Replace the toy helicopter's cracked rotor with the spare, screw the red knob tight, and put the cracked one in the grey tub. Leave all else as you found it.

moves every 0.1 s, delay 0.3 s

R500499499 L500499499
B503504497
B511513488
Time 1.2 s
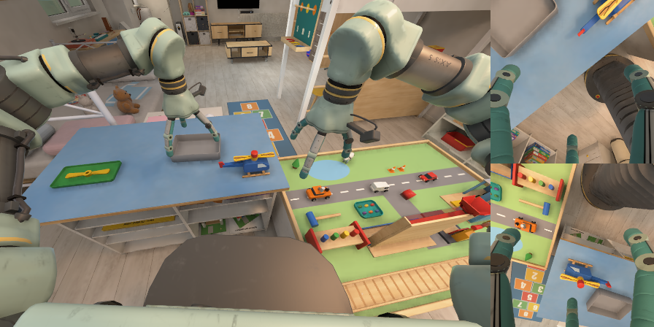C548 R545575327500600500400500502142t500418647i571541647m429541647e608536305 L456582352500600500600500498142t500582647i571459647m429459647e399532311

B521525477
B530535469
B535540464
B536541463
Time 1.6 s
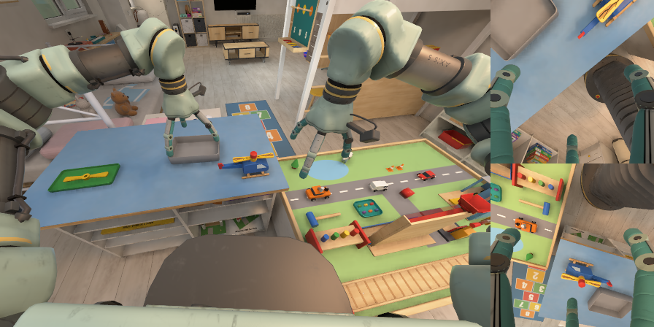C547 R543576328499600500400499505142t500418647i571541647m429541647e604537306 L455582355499600500600501495142t500582647i571459647m429459647e396533316

B533538466
B525530473
B515518483
hold
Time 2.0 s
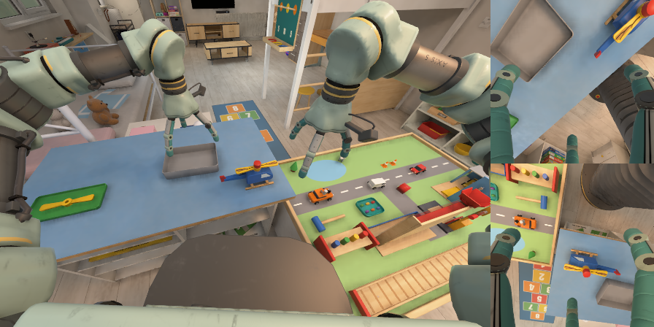C548 R546575329500600499400500505142t500418647i571541647m429541647e610535303 L458582356500600499600500495142t500582647i571459647m429459647e402532312

hold
hold
hold
hold
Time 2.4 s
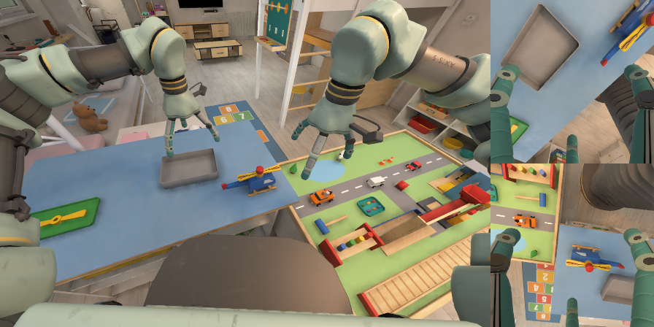C548 R545574326500600500400500503142t500418647i571541647m429541647e609535302 L456582351500600500600500497142t500582647i571459647m429459647e400531310

hold
hold
hold
hold
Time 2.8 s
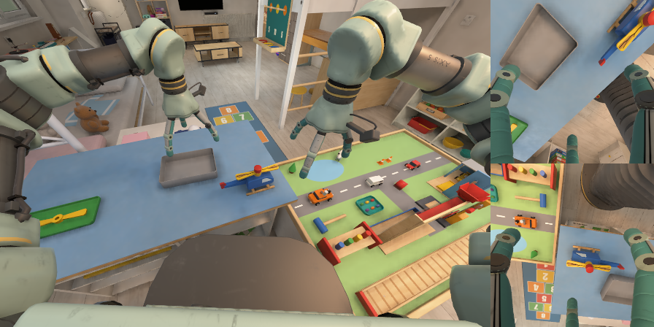C548 R545571327500600500400500503142t500418647i571541647m429541647e608532304 L457578352500600500600500497142t500582647i571459647m429459647e400528311

hold
hold
hold
R492506505500502500500t500506500i495497500m505497500 L507510495501488498500t500494500i495503500m505503500
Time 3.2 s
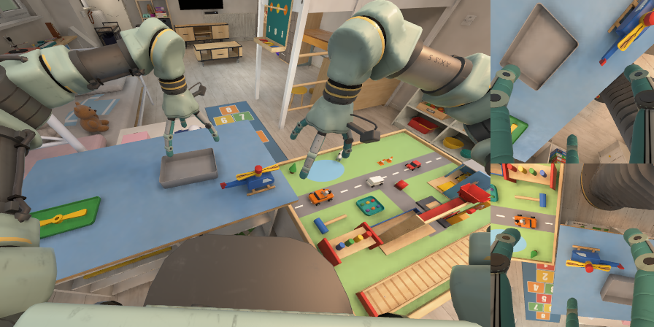C548 R546571326500600500400500503142t500418647i571541647m429541647e609532304 L457578351500600500600500497142t500582647i571459647m429459647e400528310

R484513511500505500500t500512500i490494500m510494500 L516520490501475495500t500488500i489506500m511506500
R474520519500508500500t500511500i490494500m510494500 L524527485501462493500t500489500i490506500m510506500
R467523525500510500500t500509499i491495499m509495499 L526527484500455491500t500491500i491505500m509505500
R463523528500512500500t500506500i491495500m509495500 L527525483499451490500t500494500i490506500m510506500
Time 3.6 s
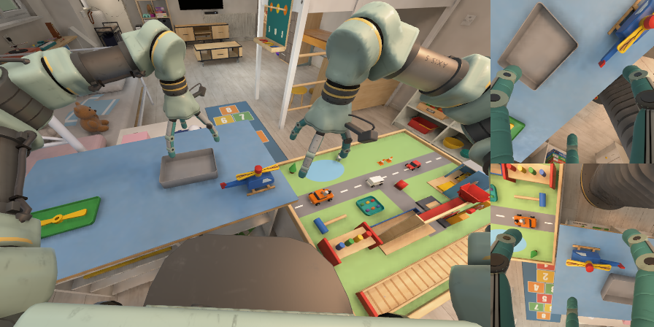C548 R545572328500600500400500504140t500422647i567539647m433539647e608532304 L458580351501600500600499504140t500578647i568461647m432461647e400529311

R461523529501514500500t500505500i490495500m510495500 L526524484498450490500t500495500i490506500m510506500
R462523528501515500500t500506500i490494500m510494500 L524524485496449489500t500495500i491506500m509505500
R463525528501516500500t500507500i490494500m510494500 L523525486495450489500t500493500i490506500m510506500e503547501
R465529527501516500500t500508500i490494500m510494500 L520527487493450488500t500492500i490505500m510506500e502550498
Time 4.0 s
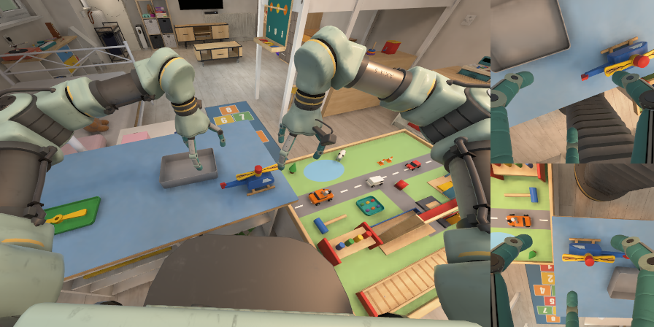C548 R532581338500600499402500519109t500435647i553531647m447531647e595538313 L469591345511599504579489560108t500565647i553470647m447470647e400544313

R468533525501515500500t500508500i490494500m510494500 L518530489492450488500t500492500i490505500m510506500
R474539520501514500500t500508500i490494500m510494500 L514535491491450487500t500491500i490506500m510506500
R480542514501512500500t500508500i490494500m510494500 L512538492490452487500t500491500i496503500m504502500
R488539508501510501500t500508500i495497500m505497500 L508538494491457489500t500492500i495503500m505503500
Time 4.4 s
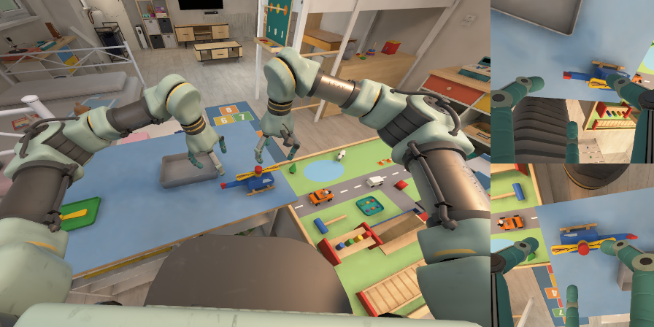C548 R519594347500600499406501535087t500443647i542524647m458524647e583548317 L474603342521598506538486591087t500557647i542475647m458476647e398560314

R494533503501507501500t500511500i495497500m505497500 L505535496492465491500t500489500
R499520501t500512500 L502523497494478494500t500497499i494503499m506503499
Rt500502500i495497499m505497499 L501511498t500489497i484509495m516509495
R501501499500501500500t500509497i486492495m514492495 Lt500498499i498501499m502501499
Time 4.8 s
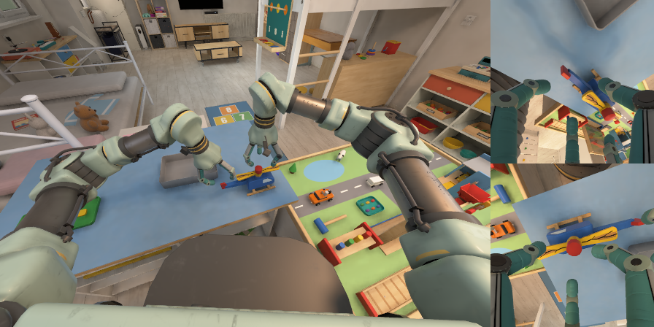C548 R513608352500600500412500548065t500454647i533519647m467519647e575558320 L478616340530595510483495598069t500546647i535480647m465480647e398578310

Rt500503499i498499499m502499499 Lt500490499i493504498m507504498
Rt500510498i494496498m506496498 Lt500500501i508496502m492495502
Rt500500501i508504502m492504502 Lt500501501
Li507496502m493496502
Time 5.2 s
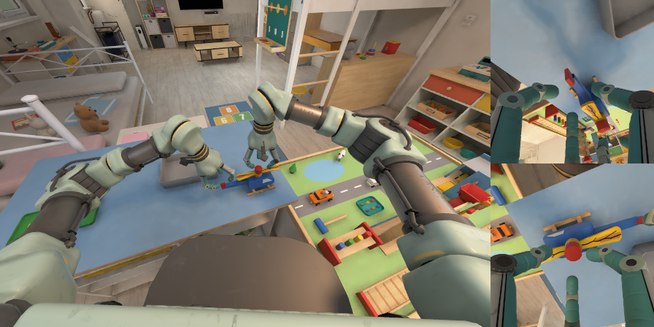C548 R512612352500600500414500551044t500464645i523513644m477513644e574562320 L478621340533594510469500595050t500538645i526485645m474485645e397585307

hold
R501497498 L501497498
hold
hold
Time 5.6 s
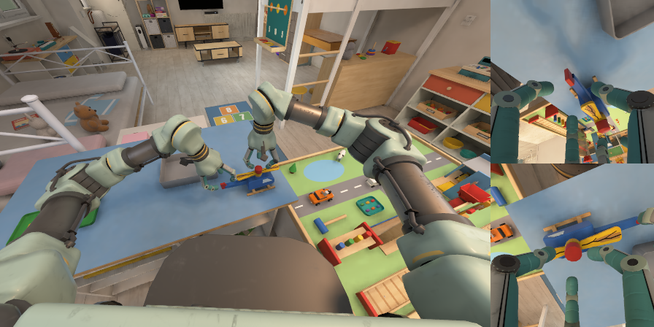C548 R512612352500600500414500551051t500466646i529516646m471516646e574562320 L478621340533594510470500595058t500537646i532482647m468481647e397585307

hold
hold
R500506499t500504500i496498500m504498500 L506509501501499500500t500492500i492504500m508504500
R499514500 L511518503t500489500i489506500m511506500
R499520500t500504500 L512525503t500488500i489506500m511506500
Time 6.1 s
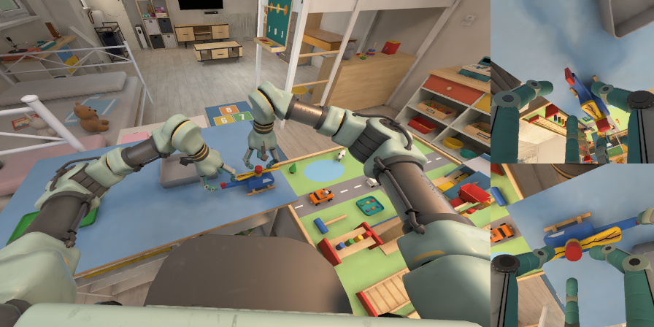C548 R512612352500600500414500551054t500466646i530517646m470517646e574562320 L478620340533594510470500595059t500537646i533481647m467481647e397585307

R499520500t500503500i496498500m504498500 L510525503500499500500t500497500i498501499m502501499
R500516500t500505499i493496498m507496498 L506522501t500493498i490506496m510506496
R500512499t500502500i498499500m502499500 L503516500t500497500i497502500m503502500
R500507499t500504499i494497498m506497498 L501509498t500497501m502502501
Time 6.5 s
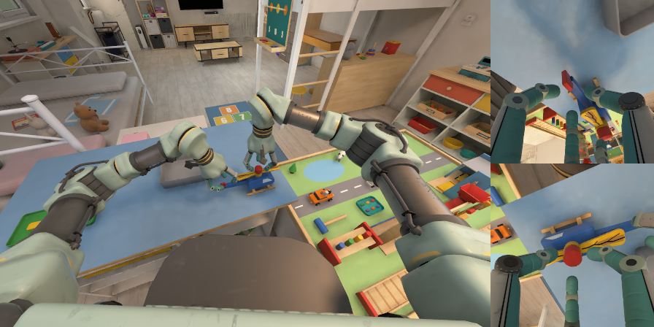C548 R512617352500600500414500551045t500470646i527515646m473515646e574564320 L481627341533594511469500595036t500526646i523487647m477487647e400588307

Rt500510497i487493495m513493495 Lt500497499i497502499m503502499
Rt500499501i502501501m498501501 Lt500487495i483510492m516510492
R501499498t500495502 Lt500482491i478513487m522513487
Rt500494502i508505503m493504503 Lt500501501i503500502m497498502
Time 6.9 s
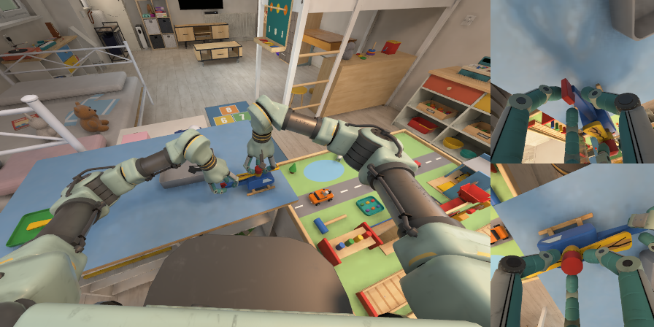C548 R512621352500600500414500551028t500477645i518511644m481511644e574568319 L482632341533594511468500595027t500522646i519489646m482489646e401592306

Ri503502501m497502501 Lt500498499i509501503m493501503
Rt500505500i495497500m504498500 Lt500499500i512499504m489499504
R501498499t500508500i491495500 Lt500498500i502501501m498500501
Rt500505500i496498500 Lt500499500i498500500m501499500
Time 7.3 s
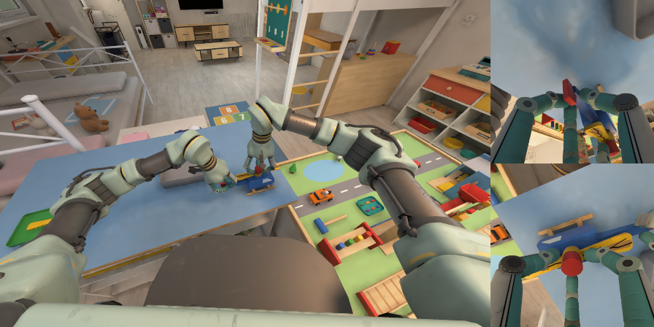C548 R512621352500600500414500551040t500472647i524514646m476514647e574568319 L482632341533594511468500595014t500520646i509491643m490492643e401592305

Rt500505500i496498500m504498500 Li496501499m503499499
Rt500504500i497498500m504498500 Li499500500m501499500
Rt500503498i496497498m504498498 Lt500500501m498500501
Rt500507496i490494495m510494495 Li501500500
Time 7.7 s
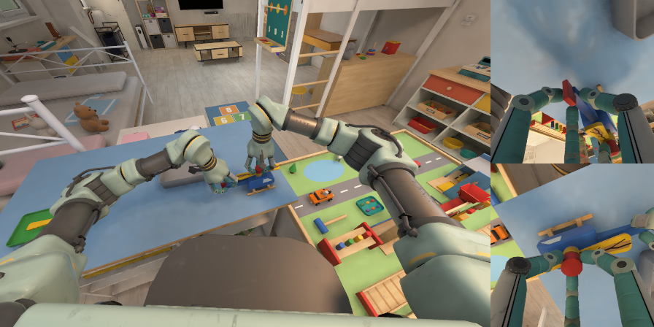C548 R512621352500600500414500551029t500478647i518511647m480512646e574568319 L482632341532594511468500595020t500520646i515490645m485491645e401592306

Rt500510495i488493493m513492493
R500498499500495500500t500511495i488493493m513492493
R500498499500488500500i487493493m514492493 Li501501501
R500497499500477500500
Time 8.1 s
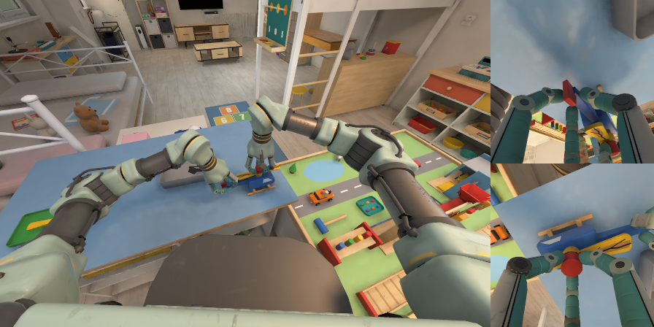C548 R512621352500600500414500551024t500480646i516509646m481511646e574568319 L482633341532594511468500595021t500520647i515489645m485491646e401592305

R500497499500465500500 Lt500499499
R501497499500453500500t500512494i487490492m518492491
R501497498500442501500t500514493i487488491m522492489 Li500501500
R501498498500435501500t500515493i485487490m524492488
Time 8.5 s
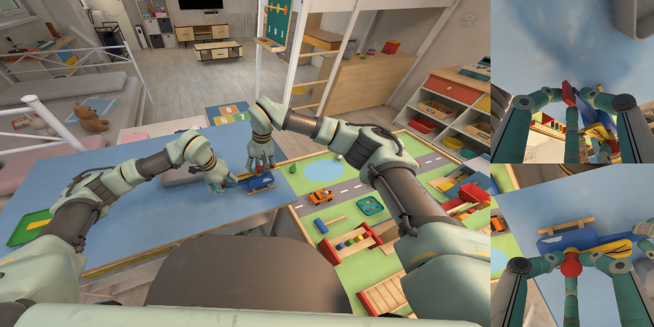C548 R512621352500600500406500535024t500481646i514510645m480509646e574567319 L482633341532594511468500595022t500520647i516489646m484491646e401592305

R500497498500431501500
R500497499500430500500m521489488
R500497499500430500500i482490489
R500497499500431500500
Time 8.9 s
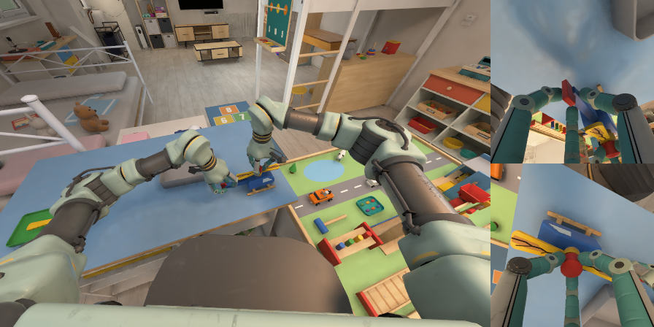C548 R512621352500600500409500459022t500481645i515508645m482511646e575561320 L482633341532594511468500595022t500520646i516489647m484491646e401592305

R501498499500431500500e497490501
R501498499500431500500 L501499499
R501497499500430501500
R500497498500430501500
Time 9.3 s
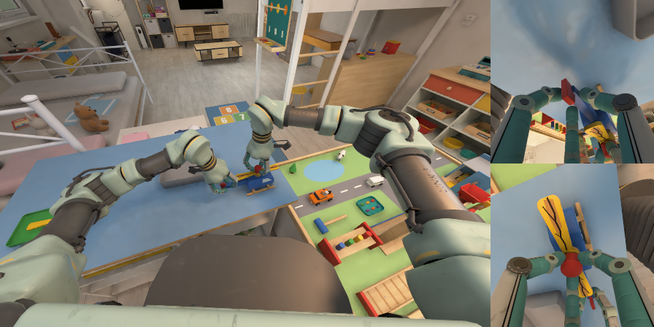C548 R512621352500600499459500409022t500481645i515508645m482511646e574556320 L482633341532594511468500595022t500520646i516489647m484491646e401592305

R500497498500430500500i482491489m519488488
R500498498500431500500
R500498499500431500500
R501498499500431500500
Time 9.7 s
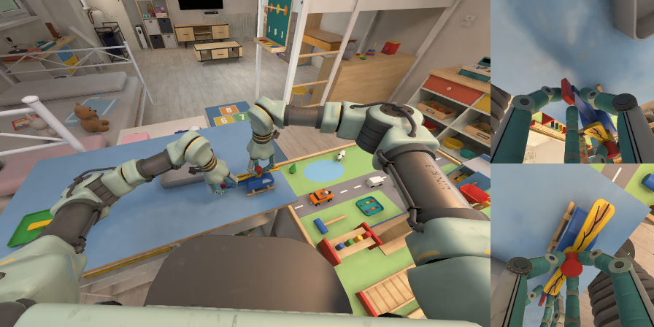C548 R512622352500600500539500408022t500481645i515508645m482511646e574553320 L482633341532594511468500595022t500520646i516489647m484491646e401592305

R501498499500430500500
R501498499500430500500 Li500501500
R501498499500430500500
R501498499500430500500
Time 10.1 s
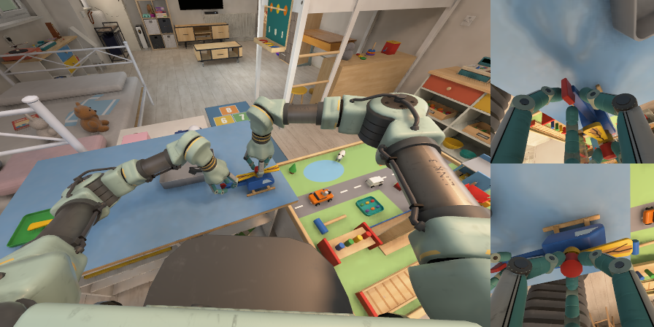C548 R512622352501600500594499466022t500481645i515508645m482510646e573548320 L482633341533594511468500595022t500520646i516489647m484491646e401592305

R501497498500431500500
R500497498500431500500
R500498498500430500500e497498500
R500498499500430500500
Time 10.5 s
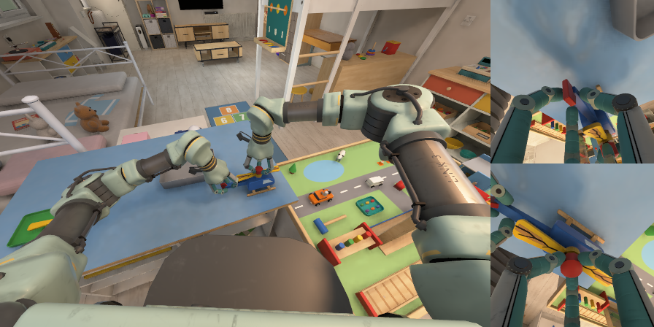C548 R512622352500600500588499547022t500481645i515508645m482510646e572544320 L482633341533594511468500595023t500520646i516490647m484490646e401592305

R501498499500430500500
R501498499500443500500
R501498499500465500500
hold
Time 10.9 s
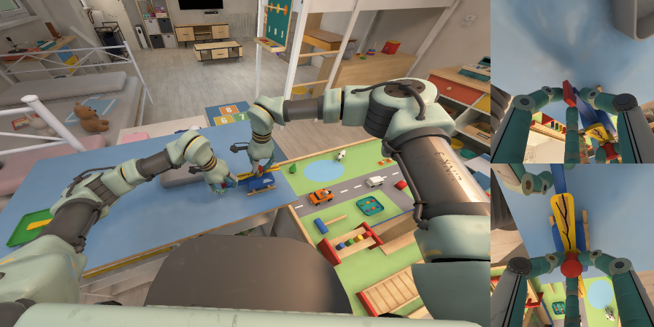C548 R512621352500600500526500597022t500481645i515508645m482510646e571541320 L482633341533594511468500595023t500520646i516490647m484490646e401592305

Rt500510496i488495494m513491493
R501498498500499500500
hold
Rt500507497i491496496m511493495
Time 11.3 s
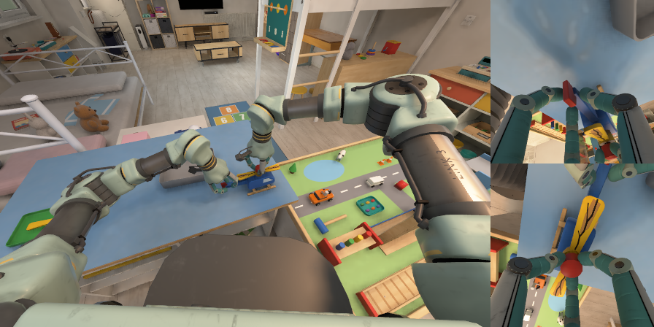C548 R514616352500600500485500599022t500481645i515508645m482510645e573535320 L484628341532594511468500595023t500520646i516490647m484490646e403587305

R501498499500502500500t500503499i497498499m504498499
R500498499500506500500t500499500i501500500m500501500
R500499499500515500500t500498500i502501500m498501500
R500499499500526500500t500497500i502501500m497501500
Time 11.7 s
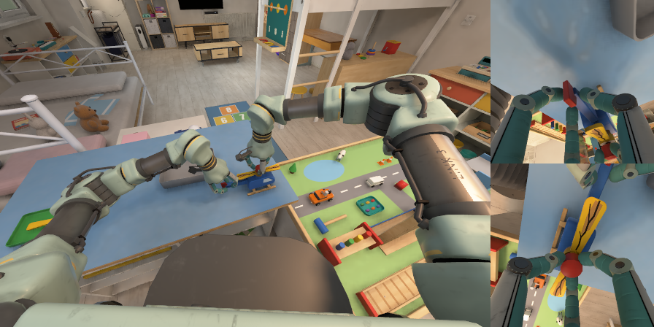C548 R514616352500600500484500599023t500481646i515509645m481511646e573535320 L484628341532594511468500595023t500520646i516490647m484490646e403587304

R501498499500543500500t500496500i503502500m497501500
R502498499500556500500t500495500i505503500m496502500
R502498499500565500500t500496500i505503500m498501500
R501498499500568500500
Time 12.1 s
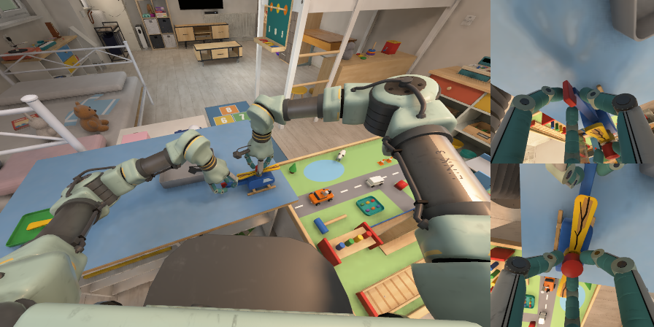C548 R513616352500600500505500600030t500478646i518510646m479513646e573535320 L484628341532594511467500595023t500520646i516490647m484490646e403587304

R501499499500569500500t500498500
R501498499501569500500
R501498499501569500500
R501498499500569500500
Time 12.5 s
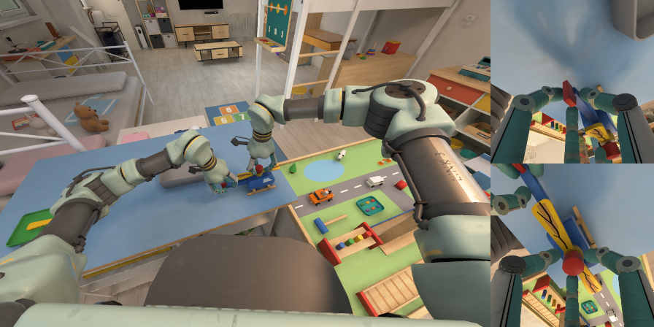C548 R514616352500600500572500570038t500473646i523513646m476514646e574537320 L484628341532594511467500595023t500520646i516490647m484490646e403587305

R501498499500569500500
R501499499500569500500
R501498499500569500500
R501499498500569500500e501517501
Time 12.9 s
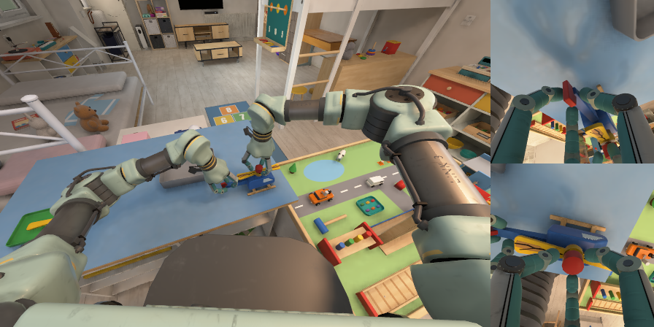C548 R514616352500600500600500495039t500472646i524514646m476514646e575540320 L484628341532594511467500595023t500520646i517490647m484490646e403587305

R501499499500569500500
R501499499500569500500
R501499499500569500500
R500499499500569500500
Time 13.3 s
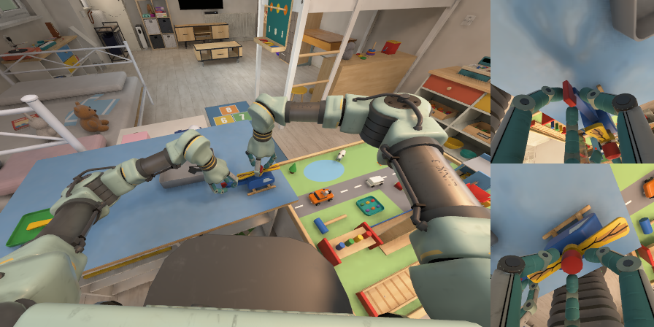C548 R514616352500600500564500424039t500472646i524514646m476514646e576543320 L484628341532594511467500595023t500520646i517490647m484490646e403587305

R500499498500569500500
R500499498500569500500
R501499498500569500500
R501499499500569500500
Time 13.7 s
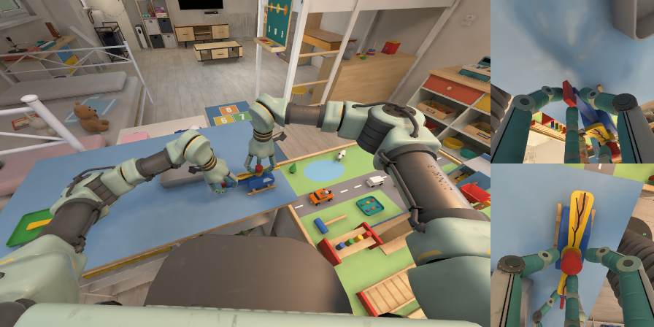C548 R514616353500600500488500401039t500472646i524514646m476514646e577548320 L484628341532594511467500595023t500520646i517490647m484490646e403587305

R500499499500569500500
R500498499500566500500
R500499499500547500500
hold
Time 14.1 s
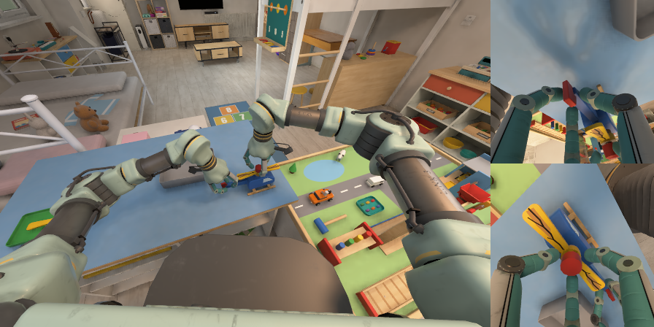C548 R514616352500600500419499441039t500472646i524514646m476514646e577553320 L484628341532594511467500595023t500520646i517490647m484490646e403587305

hold
hold
hold
Rt500503500i497499500m503498500
